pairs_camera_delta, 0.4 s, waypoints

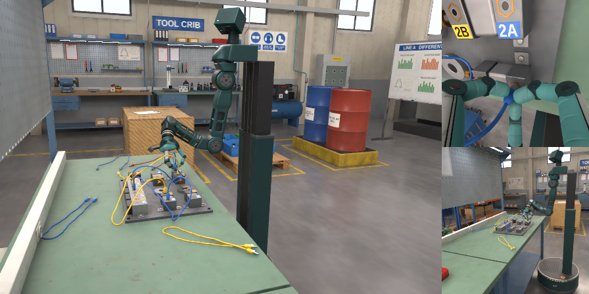R -224 106 1640, 26 96 -5, 28 -3 96, 11, tips 0 -18 136, 6 3 131, -15 8 136. Base. Camera 1414, 2 -97 -24

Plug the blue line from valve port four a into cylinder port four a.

position x=+3 y=-2 z=-3 rotation rx=+15.7 ry=-3.5 rz=+15.5 grip=+4 thumb thumb_x=+0 thumb_y=+1 thumb_z=+0 index index_x=+8 index_y=+4 index_z=+6 middle middle_x=+1 middle_y=+0 middle_z=+0 | base forward=+0 left=+0 turn_left=+0.0
